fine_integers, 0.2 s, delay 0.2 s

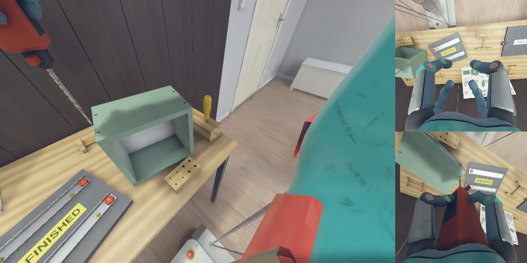R 445 -49 447, 3 4 -100, 31 95 4, 34, tips 0 -25 120, 24 0 120, 0 23 122, -24 0 122. L 342 292 521, -1 0 -100, -66 75 1, 48, tips 0 31 123, 31 0 123, 0 -30 123, -30 0 123. Base. Head -46 46. Camera 133 -58 461, 48 -50 -72, -72 -70 0
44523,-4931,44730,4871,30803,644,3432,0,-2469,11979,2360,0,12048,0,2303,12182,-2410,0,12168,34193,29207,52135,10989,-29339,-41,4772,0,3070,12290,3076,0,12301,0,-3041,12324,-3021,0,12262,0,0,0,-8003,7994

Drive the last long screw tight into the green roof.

44358,-5044,43860,4875,30796,642,1941,0,1600,8878,-2439,0,7050,0,-2593,6870,2590,0,6809,34158,29205,52144,10991,-29346,-37,4784,0,3128,12290,3086,0,12295,0,-3114,12315,-3131,0,12274,0,0,1,-7987,7993
